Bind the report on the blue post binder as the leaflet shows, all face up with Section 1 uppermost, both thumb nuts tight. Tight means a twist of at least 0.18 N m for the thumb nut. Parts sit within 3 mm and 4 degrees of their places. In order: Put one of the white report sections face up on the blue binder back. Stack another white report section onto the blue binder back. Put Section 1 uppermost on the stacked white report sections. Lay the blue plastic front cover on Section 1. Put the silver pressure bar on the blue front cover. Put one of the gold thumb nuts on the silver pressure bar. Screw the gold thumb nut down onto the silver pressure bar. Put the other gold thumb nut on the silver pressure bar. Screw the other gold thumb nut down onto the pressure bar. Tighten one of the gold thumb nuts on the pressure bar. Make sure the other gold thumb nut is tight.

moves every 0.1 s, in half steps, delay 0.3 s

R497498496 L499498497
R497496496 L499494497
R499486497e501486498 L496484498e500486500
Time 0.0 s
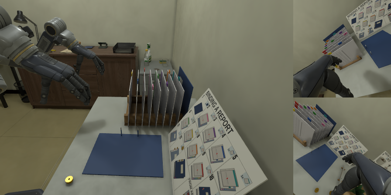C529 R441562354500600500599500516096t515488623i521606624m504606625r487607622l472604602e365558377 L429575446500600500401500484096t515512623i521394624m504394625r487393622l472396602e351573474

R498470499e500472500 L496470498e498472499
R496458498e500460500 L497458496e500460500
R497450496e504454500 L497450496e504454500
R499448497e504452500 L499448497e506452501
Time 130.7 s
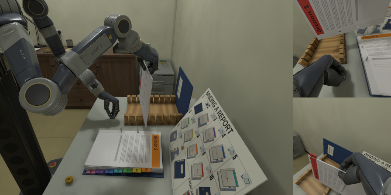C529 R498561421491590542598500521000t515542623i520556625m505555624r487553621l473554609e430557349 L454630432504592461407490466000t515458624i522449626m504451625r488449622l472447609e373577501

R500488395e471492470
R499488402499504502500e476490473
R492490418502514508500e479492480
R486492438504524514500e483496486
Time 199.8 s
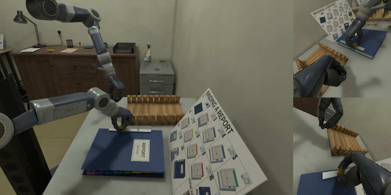C529 R469628407499600501574500568018t515530623i524562625m506563625r490542557l478541551e396574332 L453618452480596479413493549000t515458624i522449626m504451625r488449622l472447609e413520531

R496500498496594500500e430510658
R495500497496596500500
R495498497497584501500
R496498498497564501500
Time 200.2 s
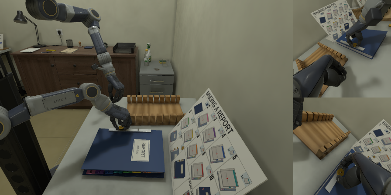C529 R469628407500600501600500504018t515529624i523562625m506562625r490542556l478542551e378580362 L453618452480596479413493549000t515458624i522449626m504451625r488449622l472447609e413520531

R496498498497542501500
R496498500498524499500
R496498500498512499500
hold
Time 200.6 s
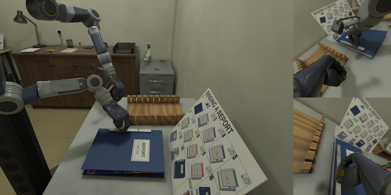C529 R469628407500600501588500453018t516529624i523562625m506561625r490542556l478542551e374576384 L453618452480596479413493549000t515458624i522449626m504451625r488449622l472447609e413520531

hold
R496498498500500500500
Rt501517495i499492498m500492496
Rt500508498i499496499m500496498
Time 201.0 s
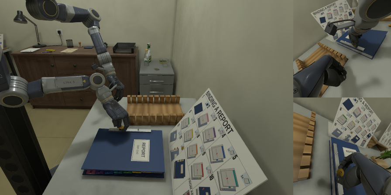C529 R469628407500600500582500442018t516529624i523562625m506562625r490542556l478542551e375574389 L453618452480596479413493549000t515458624i522449626m504451625r488449622l472447609e413520531

Rt500499500i499500500m499500500
R496498498500496500500t500498500i500501500m500501500e503504490
R496498498500490500500t500497500i500502500m500502500
R496500498500478500500t500496500i500503500m500503500
R496500498500464500500t500492500i500509499m500511499r500499502l501499502
R497502496502442501500i500510500m500512500r500499504l500499503e505524412
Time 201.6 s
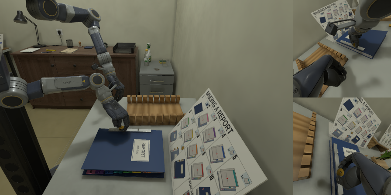C529 R469628407500600500583500444022t515527624i524564625m506564626r490542556l478542551e375574388 L453618452480596479413493549000t515458624i522449626m504451625r488449622l472447609e413520531

R499500497502418501500m500508500l500499503
R501498498500406500500m500502500r500499506l501498505
R501496498500402500500t500499501l501499503e572496339
R497498496502404501500r500499505l500500503
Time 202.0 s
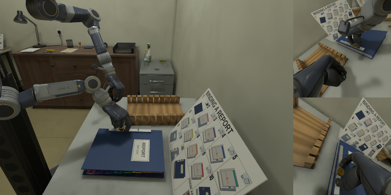C529 R469628407500600500597500477040t515520624i524574625m506575625r490541559l478541553e374578376 L453618452480596479413493549000t515458624i522449626m504451625r488449622l472447609e413520531

R495500497502408501500r500500502l500500502
R496500500502412501500r500500502e602446392
R498498499502418501500
R499498497502420501500l500500501
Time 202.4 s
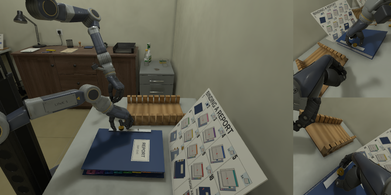C529 R469628407500600499583500556042t515518625i523575625m506576625r490540565l478540558e394575335 L453618452480596479413493549000t515458624i522449626m504451625r488449622l472447609e413520531

R500498496501420503500e603426465
R502500496501420503500
R501500498502416501500l501499501
R501498498502410501500
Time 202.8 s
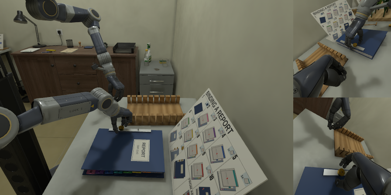C529 R469628406500600499541501591042t515518625i523575625m506576625r490540566l478540559e412564322 L453618452480596479413493549000t515458624i522449626m504451625r488449622l472447609e413520531

R498496499502404501500
R497498501502402501500
R497500501502402501500t500506500i500495500m500495500e569468586
R498498499500402500500
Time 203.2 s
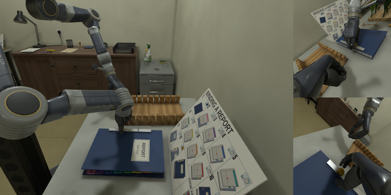C529 R469628406500600499475501597042t515518625i523575625m506576625r490540566l479539560e429554326 L453618452480596479413493549000t515458624i522449626m504451625r488449622l472447609e413520531

R500498500500414500500t500506500i500495500m500495500
R498498499500434500500t500503499i500499500m500499500
R496498498500456500500t500509498i500496499m500496499r500500498l500501498
R499498497500474500500t500503499i500498500m500499500r499500500l500500499
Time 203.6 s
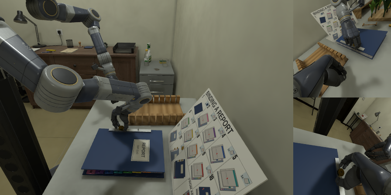C529 R469628407500600500416500554033t515523625i523571625m506571625r490540566l479539560e443548343 L453618452480596479413493549000t515458624i522449626m504451625r488449622l472447609e413520531

R497500496500486500500t500507498i500496499m500497499r500500498l500500498
Rt501512497i499494499m500495499r500500497l500500497
Rt501517495i499493498m500493497
Rm500495498r500500497l501501498
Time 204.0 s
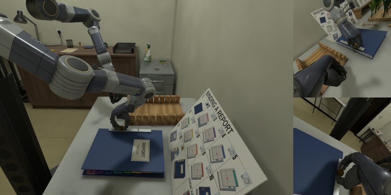C529 R469628407500600500403499526024t515528624i523567625m506568625r490540565l479539559e447545355 L453618452480596479413493549000t515458624i522449626m504451625r488449622l472447609e413520531

R496498500500504500500t502517495i500494498m500494498r500500497l501501498e503494499
R496498500500510500500m500495499l500501498
R496498500500522500500i499494499r500500497l500500498
R496498500500536500500m500494498l500500498
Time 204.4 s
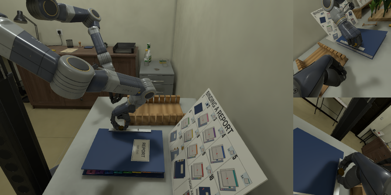C529 R469628406500600500403500525018t515531623i523564624m506565623r490540562l479540555e447545355 L453618452480596479413493549000t515458624i522449626m504451625r488449622l472447609e413520531

R494500499501558498500r500501498l500501498
R494500499501582498500i499493498r500501498e462526415
R496500500500594500500
R496500500500598500500e437532415
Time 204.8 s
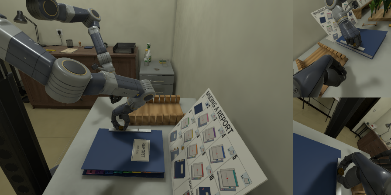C529 R469628406500600500414500552018t515531623i523564625m506564624r490540558l479541552e445547346 L453618452480596479413493549000t515458624i522449626m504451625r488449622l472447609e413520531

R496500500501600498500r499501499l500501499
R498500499501600498500e429526434
R498500499500596500500
R498500499502586501500t503516495r500502499
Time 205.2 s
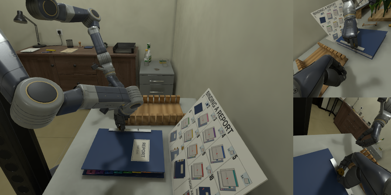C529 R469628406500600499462501593018t515531623i523564625m506565624r491541557l478541552e436552332 L453618452480596479413493549000t515458624i522449626m504451625r488449622l472447609e413520531

R497500501503580499500
R497500501501578498500
R497500501500578500500
R497500501500582500500
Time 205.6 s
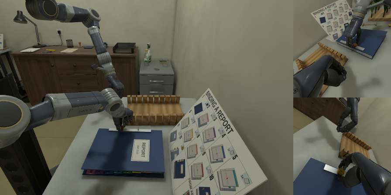C529 R469628406499600499530501595018t515531623i524564625m506565624r490543556l478542551e421557321 L453618452480596479413493549000t515458624i522449626m504451625r488449622l472447609e413520531

R500500500498586499500
R500500500498588499500
R501498498498584499500
R499500497498582499500
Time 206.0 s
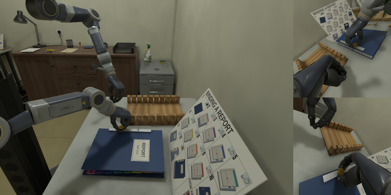C529 R469628407500600501585500553018t515531623i524564625m506565624r490543556l478542551e395575334 L453618451480596479413493549000t515458624i522449626m504451625r488449622l472447609e413520531

R497502496497586501500e425504666
R497500496499592502500
R497498496497580501500
R497500496497560501500
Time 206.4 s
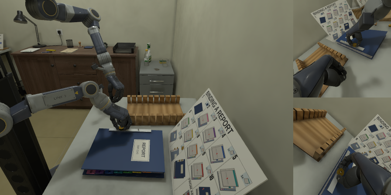C529 R469628407500600501600500500018t516531624i524564625m506564624r490543556l478542551e382580354 L453618452480596479413493549000t515458624i522449626m504451625r488449622l472447609e413520531

R497500496498538499500
R497498496498522499500
R497498496498510499500
hold
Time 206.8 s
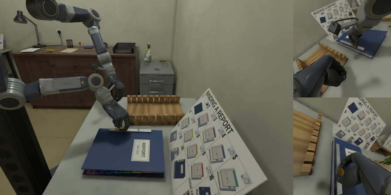C529 R469628407500600501585501448018t516531624i524564625m506564624r490543556l478542551e374575386 L453618452480596479413493549000t515458624i522449626m504451625r488449622l472447609e413520531

hold
Rt501510497i499496499m500497499
R498500495t500502500i500499500m500499500
R498500495500494500500t500499500i500501500m500501500
R497500496500486500500t500498500i500503500m500503500
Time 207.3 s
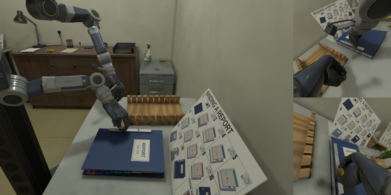C529 R469628407500600500582500442018t516531624i524564625m506564624r490543556l478542551e374573390 L453618452480596479413493549000t515458624i522449626m504451625r488449622l472447609e413520531

R497500496500472500500t500497500i500504500m500504500
R497500496502456501500t500493500i500506500m500507500r500499501l500499501
R496500498501438503500t499490500i500507500m500507501r500499502l501498504e507528404
R498500499500424500500t499493500i500506500r500498506l500499503
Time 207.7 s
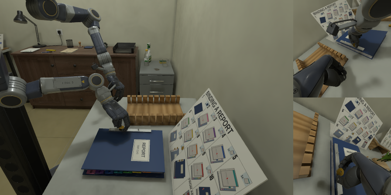C529 R469628407500600500588499452024t516528624i524567625m506567624r490543556l478542551e373575386 L453618452480596479413493549000t515458624i522449626m504451625r488449622l472447609e413520531

R500498500501422498500r500499504l501498505
R500496500502424501500m500502500r500497504l500499503e565500356
R498498499502424501500r500499505l500500503e555486391
R495502497502420501500l500500502
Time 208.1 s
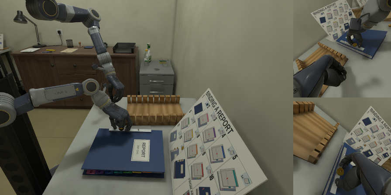C529 R469628406501600499600499503040t515519624i524574625m506574625r490541561l478540555e380580357 L453618452480596479413493549000t515458624i522449626m504451625r488449622l472447609e413520531

R494502499502414501500r500501503
R498500499502416501500l500500501
R499498497502420501500l501500501
R499498497501420503500
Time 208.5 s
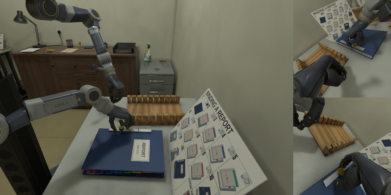C529 R469628407500600499584500554041t515519624i524575625m506575625r490540565l478540558e390577339 L453618452480596479413493549000t515458624i522449626m504451625r488449622l472447609e413520531

R499498497501422503500e598432476
R501498498502422501500
R498500499502416501500
R497498501502408501500
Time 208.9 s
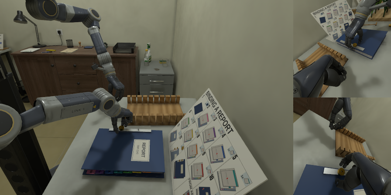C529 R469628406500600499537501593041t515519624i524575625m506576625r490540566l479540559e415561321 L453618451480596479413493549000t515458624i522449626m504451625r488449622l472447609e413520531

R497498501502404501500
R498498499502402501500t500501500m500499500e571470575
R498498499500402500500t500504500i500496500m500496500
R500498500501404498500t500504500m500496500
